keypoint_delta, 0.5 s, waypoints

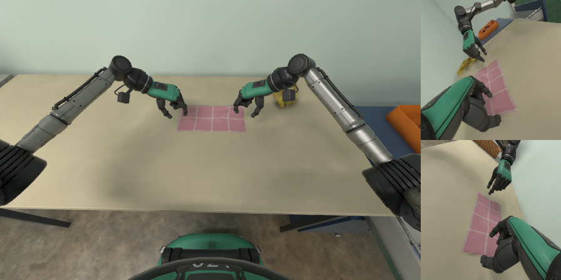R 130 409 421, -5 100 2, -95 -5 31, 28, tips 15 17 124, 15 77 125, 6 44 74, -10 40 66, -22 39 59. L -126 418 420, 14 99 1, -98 14 -10, 26, tips 15 -18 125, 15 -76 126, 6 -44 74, -10 -40 66, -21 -39 60. Base. Head 0 45. Camera 1254, 0 81 58, 100 0 0

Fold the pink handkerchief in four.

R483515484489498507523502483t501511499i501490499m500500499r500500498l501500499 L529507488480498499472508492t500498500i500502500m500500500r500500500l500500500 B500500500
